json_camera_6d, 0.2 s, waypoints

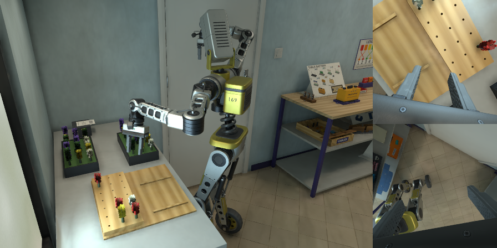R 115 -462 1902, 0 91 41, 45 -37 81, 110. L -236 122 1271, -10 98 18, -93 -15 33, 48. Base. Camera 839, 0 -91 -41
{"right": {"position": [0.115, -0.462, 1.902], "rotation": [-0.893, -0.187, 0.409, 0.450, -0.369, 0.813], "gripper": 0.110}, "left": {"position": [-0.236, 0.122, 1.271], "rotation": [-0.351, 0.140, -0.926, -0.932, -0.154, 0.329], "gripper": 0.048}, "base": [0.000, 0.000, 0.000]}

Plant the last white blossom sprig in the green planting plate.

{"right": {"position": [0.115, -0.462, 1.902], "rotation": [-0.893, -0.187, 0.409, 0.450, -0.369, 0.813], "gripper": 0.110}, "left": {"position": [-0.229, 0.146, 1.224], "rotation": [-0.350, 0.135, -0.927, -0.932, -0.153, 0.329], "gripper": 0.048}, "base": [0.000, 0.000, 0.000]}
